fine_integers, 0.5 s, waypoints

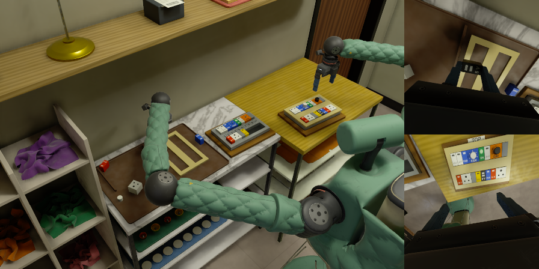R 539 -347 1105, 0 0 -100, 0 -100 0, 110. L 843 420 952, 11 7 -99, 18 -98 -4, 44. Base. Camera -345 1020 2130, 61 -44 -67, -58 -81 0
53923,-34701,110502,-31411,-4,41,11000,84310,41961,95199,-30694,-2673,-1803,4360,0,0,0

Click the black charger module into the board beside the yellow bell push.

53931,-34729,110499,-31414,-3,38,11000,79156,29475,95165,-30917,5815,-1255,3386,3,-3,0
